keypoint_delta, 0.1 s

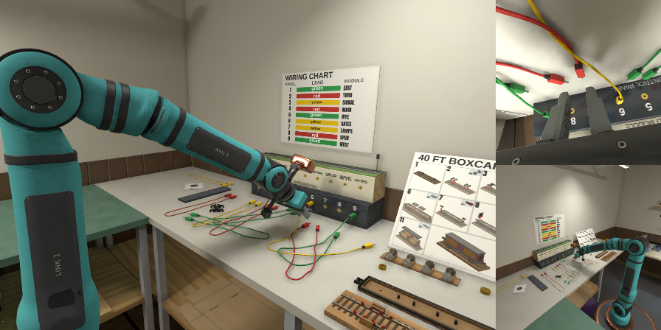R 181 359 893, 54 70 46, -65 1 76, 21. Camera 417, 0 21 98, 100 0 0

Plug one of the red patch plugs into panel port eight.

R507525512
